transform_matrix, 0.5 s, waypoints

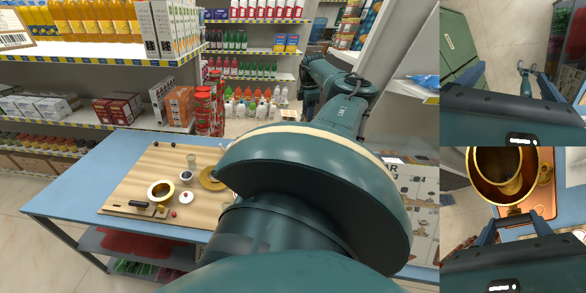R 28 -828 1051, -20 -6 -98, -30 95 0, 69. L 452 369 1133, 0 0 -100, 0 -100 0, 110. Base. Head -63 38. Camera 68 -77 1387, 36 -70 -62, -89 -46 0
right matrix: -0.931 -0.303 -0.202 0.028 -0.297 0.953 -0.061 -0.828 0.211 0.003 -0.977 1.051; gripper: 0.069
left matrix: 1.000 0.001 0.000 0.452 0.001 -1.000 0.000 0.369 0.000 0.000 -1.000 1.133; gripper: 0.110
base: 0.000 0.000 0.000
head: -1.098 0.663

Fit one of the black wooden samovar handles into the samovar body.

right matrix: -0.931 -0.304 -0.202 0.028 -0.297 0.953 -0.062 -0.828 0.212 0.003 -0.977 1.038; gripper: 0.063
left matrix: 1.000 0.001 0.000 0.452 0.001 -1.000 0.000 0.370 0.000 0.000 -1.000 1.133
head: -1.096 0.663
